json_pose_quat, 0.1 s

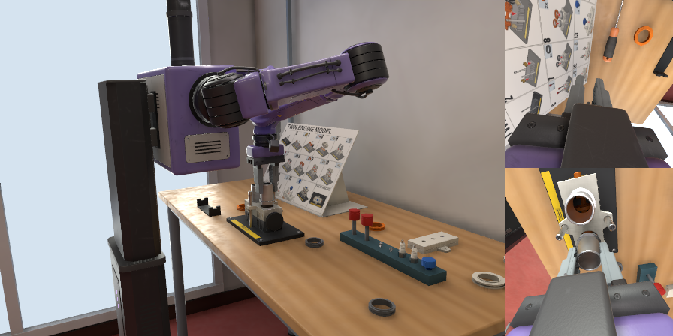R 254 -53 131, 0 0 -100, 100 -2 0, 35. L 452 260 230, 0 0 -100, -100 4 0, 18. Base. Camera -275 -1070 416, 42 89 -19, 90 -44 -4
{"right": {"position": [0.254, -0.053, 0.131], "rotation": [0.000, 0.714, 0.700, 0.000], "gripper": 0.035}, "left": {"position": [0.452, 0.260, 0.230], "rotation": [0.002, -0.694, 0.720, -0.001], "gripper": 0.018}, "base": [0.000, 0.000, 0.000]}

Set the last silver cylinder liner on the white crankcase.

{"right": {"position": [0.254, -0.052, 0.124], "rotation": [0.004, 0.711, 0.703, -0.005], "gripper": 0.000}}
